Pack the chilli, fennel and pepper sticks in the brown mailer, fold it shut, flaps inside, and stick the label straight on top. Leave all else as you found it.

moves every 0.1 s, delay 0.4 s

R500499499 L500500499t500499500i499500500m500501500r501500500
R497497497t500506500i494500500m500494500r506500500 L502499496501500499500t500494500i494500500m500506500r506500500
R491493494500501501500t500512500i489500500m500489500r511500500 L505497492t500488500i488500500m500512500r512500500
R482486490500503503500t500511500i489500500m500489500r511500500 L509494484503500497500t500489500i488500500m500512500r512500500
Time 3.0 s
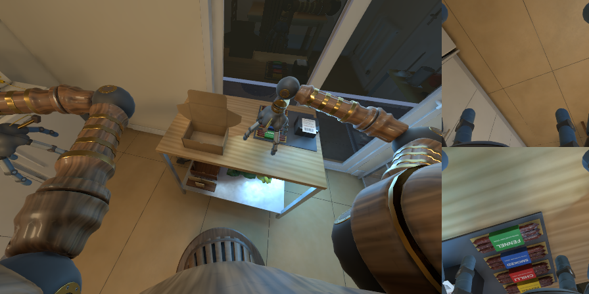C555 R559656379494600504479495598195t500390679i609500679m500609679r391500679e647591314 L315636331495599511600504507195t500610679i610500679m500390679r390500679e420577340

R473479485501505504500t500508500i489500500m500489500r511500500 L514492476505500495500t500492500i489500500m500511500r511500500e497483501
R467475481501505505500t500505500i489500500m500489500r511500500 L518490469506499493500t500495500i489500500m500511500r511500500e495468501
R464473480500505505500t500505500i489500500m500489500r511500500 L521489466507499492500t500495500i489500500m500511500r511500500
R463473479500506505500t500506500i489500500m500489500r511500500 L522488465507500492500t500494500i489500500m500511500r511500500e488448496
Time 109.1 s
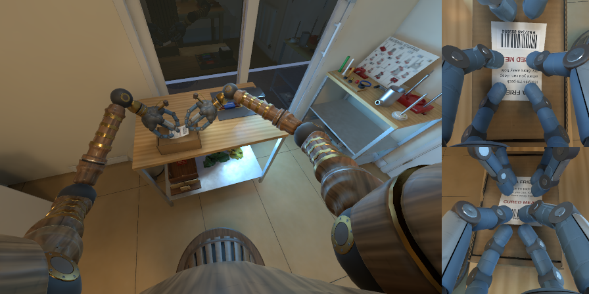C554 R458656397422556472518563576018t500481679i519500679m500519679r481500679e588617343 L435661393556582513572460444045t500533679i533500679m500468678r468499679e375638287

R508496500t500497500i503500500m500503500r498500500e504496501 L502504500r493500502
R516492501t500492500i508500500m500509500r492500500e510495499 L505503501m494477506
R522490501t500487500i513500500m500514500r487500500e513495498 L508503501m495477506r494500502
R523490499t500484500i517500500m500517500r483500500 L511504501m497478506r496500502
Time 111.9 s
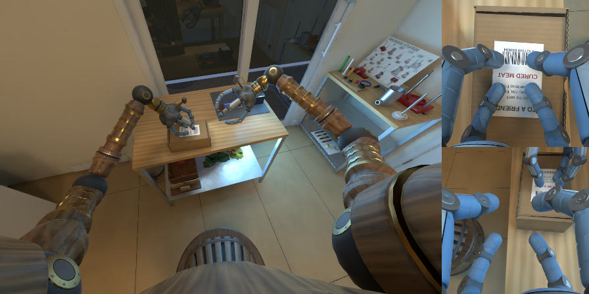C555 R503632391422556472518563576064t500458679i541500678m500542679r458500679e622610330 L455661397555582513573461444047t500533679i533500679m500466679r467500679e382637295

L460470480m503508497e477490488
L458471479e478490487
L458472479e480490487
L459472480e479488488
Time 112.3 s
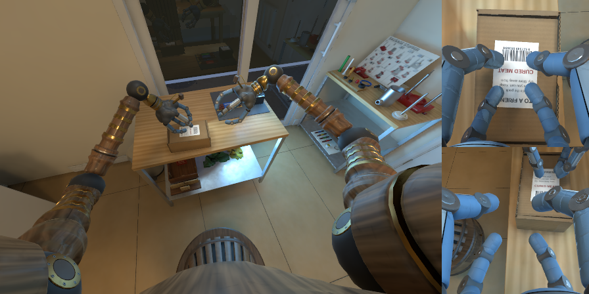C555 R503632391422556472517563576064t500458679i541500678m500542679r458500679e622609329 L451653395555582513573460444054t500533679i533500679m497459682r467500679e379635295

L463475482e473480488
L470479485e475479489
L482488490e486487494
L495496496
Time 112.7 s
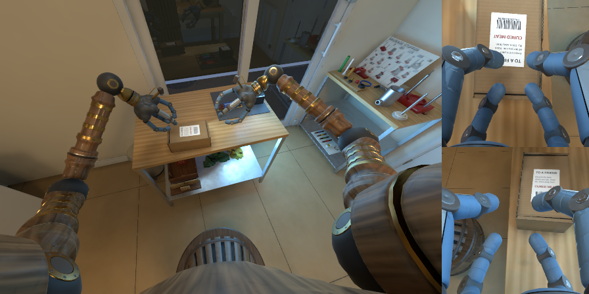C555 R503632391422556472518563576064t500458679i541500678m500542679r458500679e622609330 L434640386556582513573460444047t500533679i533500679m500466679r467500679e370631288

hold
hold
R498513504501501499500 L511508505500501500500
R496528508502502498500 L522518511
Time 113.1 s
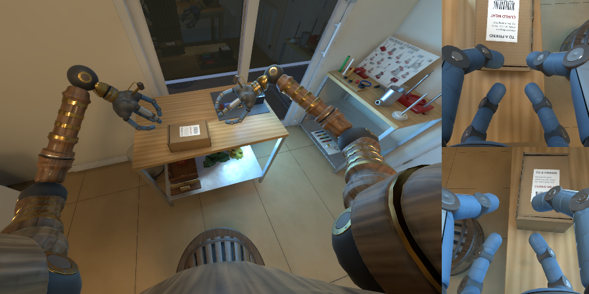C555 R503631391422556472518563576064t500458679i541500678m500542679r458500679e623609330 L421632380556582513572460444047t500533679i533500679m500467679r467500679e360625283

R494540512503503496500e489510502 L530527517500501500500
R494546515504504495500e489509503 L535530520
R493549516504505495500e487511503 L537531520501501500500
R492548515504505495500e485512503 L536530519501501500500
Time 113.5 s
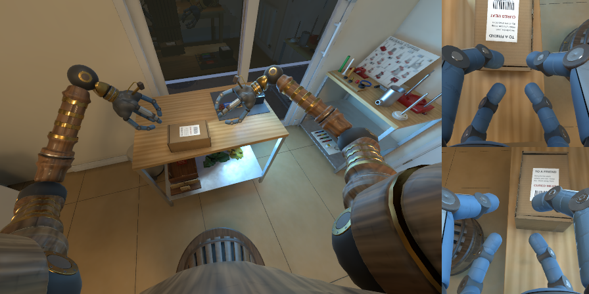C555 R503634392422556473518562576064t500458679i541500678m500542679r458500679e622610330 L423633382556582512572459444047t500533679i533500679m500467679r467500679e361625284

R492545513504505496500e485511503 L529527514
R492541511503504496500 L520523509501500500500
R489531504 L511518504
R487521499 L506514501
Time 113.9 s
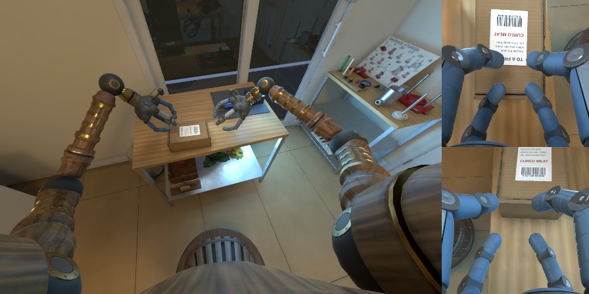C555 R500654399424562479526557578064t500458679i541500678m500542679r458500679e617615330 L437646390556582511571459442047t500533679i533500679m500467679r467500679e369629290

R489514497501501499500 L503511499
R491510497 L502509499
R495505498 L501506499
L501504499
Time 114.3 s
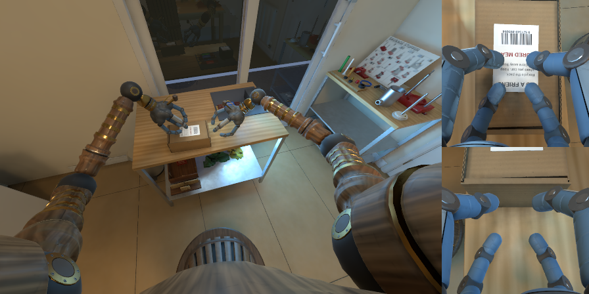C555 R496672404427566485532554578064t500458679i541500678m500542679r458500679e611620331 L447657395556582510570459442047t500533679i533500679m500467679r467500679e375632293

L501503499
hold
Lm498497501
Lr499499500
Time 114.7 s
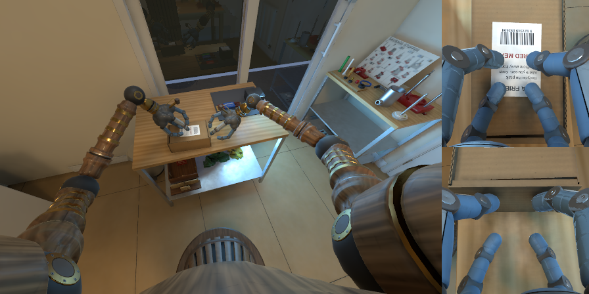C555 R492677403427567486533553578063t500459679i541500678m500542679r458500679e608623331 L448661395556582511570460442044t500533679i533500679m501469678r467500679e377634293

Lm498496502
Lm498495502r498499501
Lm497495502
Rt500499500 L501501499501500500500m497494502
L501502498503500500500
R499499499t500498501 L501502498m497494503r497499501
R497499498 L502502499m497493503r497498501
R496500498 L503502500
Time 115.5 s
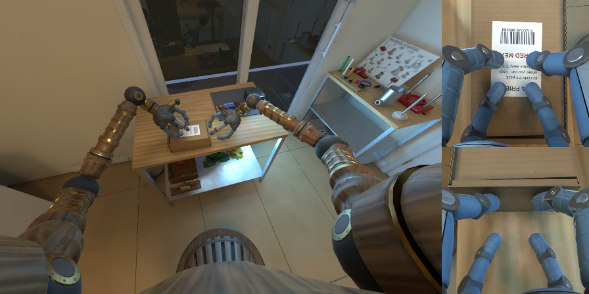C555 R492677403427567486533553578063t500459679i541500678m500542679r458500679e608623331 L448661396556582512571460441044t500533679i533500679m501469678r468501678e377635293

R494500498 L504502500r497498502e500497504
R492500498 L505502500r497499502
R491500498 L505503499m499493503r496499502
R492500498t500495502 L505503499m499493503
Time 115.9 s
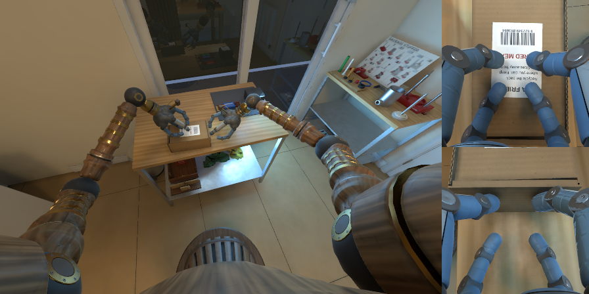C555 R491677403427567486533553578062t500460678i541500678m500542679r458500679e608623332 L448661396556582514571462440044t500533679i533500679m500469678r468500678e377636292

R491500497i501500501 L505503499500501500500
R490500497 L505503500
R491500497t500494502i501499501e495498504 L505503500m499492503r495500502
R491500498t500494502i502499501e495497504 L505503500
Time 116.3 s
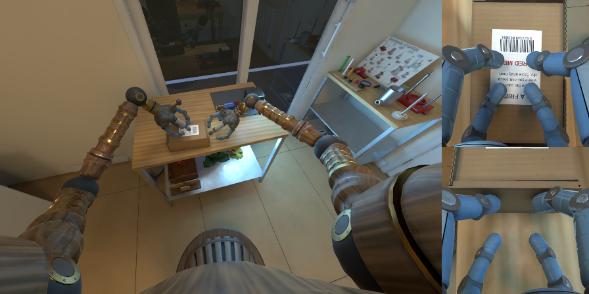C555 R490677403427567485533553578062t500461678i541500678m500542679r458500679e607623332 L449661396556582514571462441045t500533679i533500679m499468678r468499679e376635292

R491500498e494499504 L506503499
R491500497t500494501i503499501e494500503 L506503499
R491499497 L506503499m499493503
R491499497i504499501 L506503500r495500501
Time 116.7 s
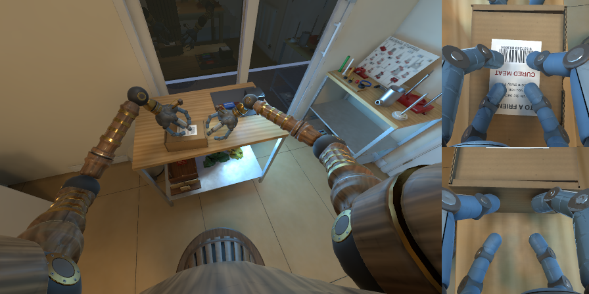C555 R487677403427567486533553578063t500459679i540501678m500542679r458500679e606623333 L451661396555582514571463440045t500533679i533500679m499468678r468499679e377634293

R491499497 L505503499
R491499497t500496502i505499502 L505503499
R491499497 L506503499r496500502
R491499497i506499502 L506503499
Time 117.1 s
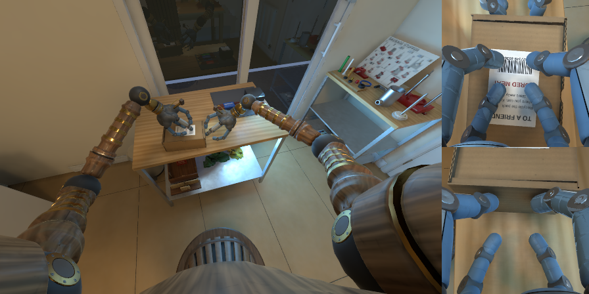C555 R485677402427567486533553578065t500458679i540500678m500542679r458500679e605622333 L453661397555582514571463440046t500533679i533500679m500467679r468500679e377634294

R491500497t500497501 L505503499
R492500497i507499502 L505503500m499493503
R492500497t500498501 L505503500
R492500497 L505503499r497499502
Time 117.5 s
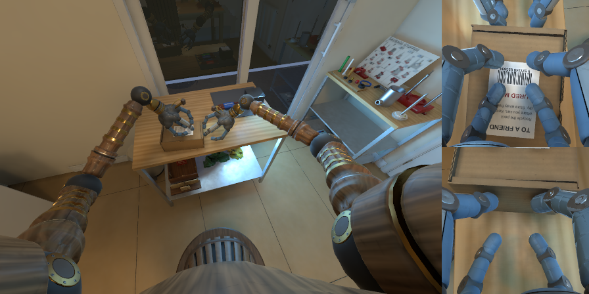C555 R482677402427567486533553578065t500457679i540500678m500542679r458500679e603623334 L454661397555582514571463440046t500533679i533500679m500467679r466500679e378634294

R492500497i507498502 L505503499
R493499498i507498502 Lm499494503
Rt500499500
Lr497499501
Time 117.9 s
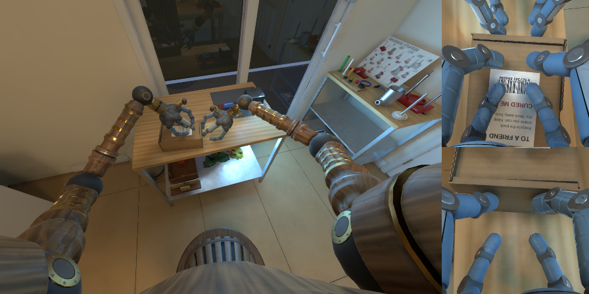C555 R480677401427567486533553578065t500457679i540501678m500542679r458500679e602623334 L455661397555582514571463440046t500533679i533500679m500467679r466500679e379634295

Ri508497502 Lm498494503
hold
hold
Rt500499500 Lr498499501
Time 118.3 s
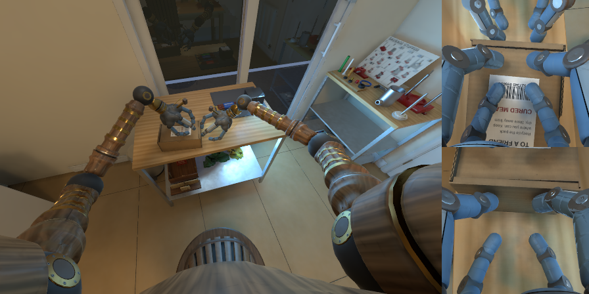C555 R479677401427567486534553578065t500457679i541501679m500542679r458500679e602623335 L456661397555582514571463440046t500533679i533500679m500467679r467500679e379634296

Ri509496502
hold
Ri509496503
R497499498t500500501 L502502498m497494502
R503497498t500500501i510495503 L501497498
R510493499t500501500 L500489498
R518487500e511493499 L494479497r501500500
R523480499i499500500e515490498 L487471496m501502499r502500499
R523470497i494503498e517488498 L478468494m502505498
R522463495i493503498e518485499 L472468491
R521460494i495502498e517484499 L468468491
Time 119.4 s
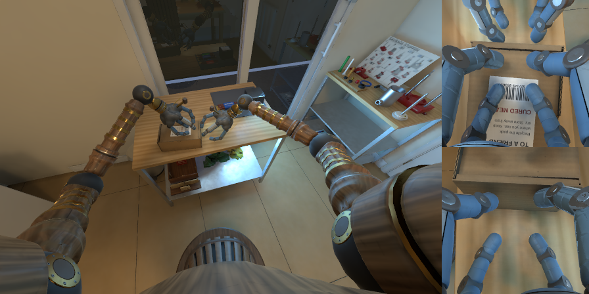C555 R481676401427567486534553578065t500457680i548497681m500542679r458500679e604623334 L456659397555582513571462440050t500533679i533500679m498463681r465499680e379634296

R521460494i497501499e516483499 L467468492
R521460495e515483499 L467469491
R520461495e515482499 L469469491
R516466495 L474473493
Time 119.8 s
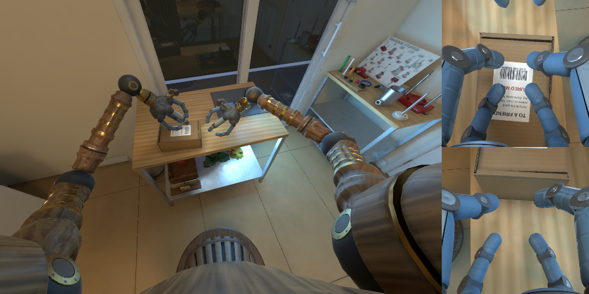C555 R491664400427567487534552578064t500458679i545499680m500542679r458500679e613617332 L447646394555582514571462440047t500533679i533500679m500466680r467499679e373629295

R513474496 L480480494
R507486497 L489490496
hold
hold
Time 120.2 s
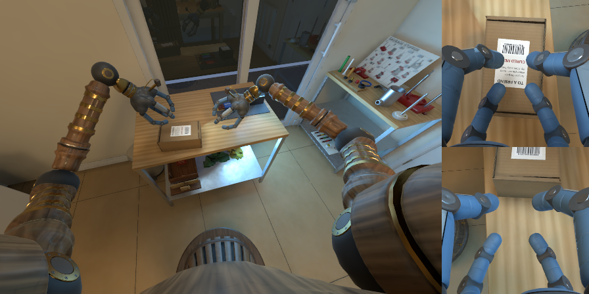C555 R500646398427567487534552578064t500458679i542500679m500542679r458500679e622609330 L433632391556582514571462440047t500533679i533500679m500466679r467499679e366622293

hold
L500499499
hold
hold
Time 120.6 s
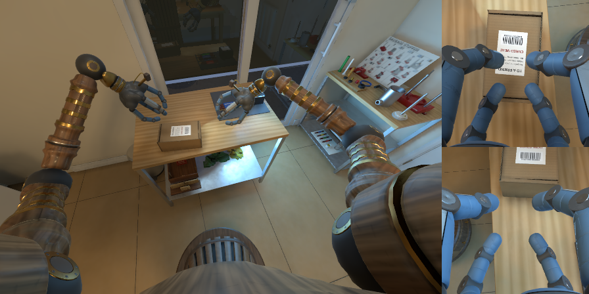C555 R504639397427567486534552578064t500458679i542500679m500542679r458500679e624606330 L427627390556582513570462440047t500533679i533500679m500466679r467499679e363619292

hold
hold
hold
hold
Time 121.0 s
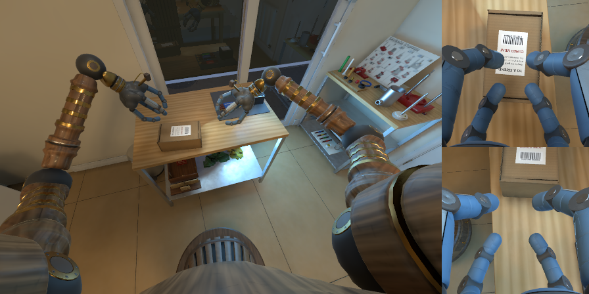C555 R504639397427567486533553578064t500458679i542500679m500542679r458500679e624606330 L427627390556582513570462440047t500533679i533500679m500466679r467499679e363619292

hold
hold
hold
hold
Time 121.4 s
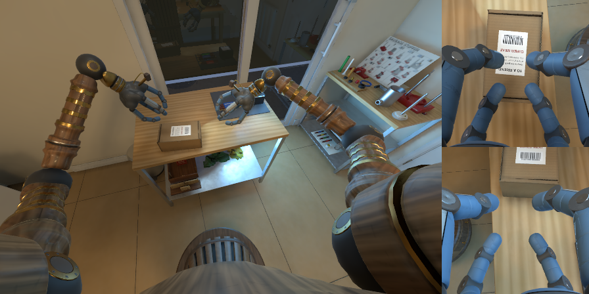C555 R504639397427567486533553578064t500458679i542500679m500542679r458500679e624607330 L427627390556582513570462440047t500533679i533500679m500466679r467499679e363619292

done
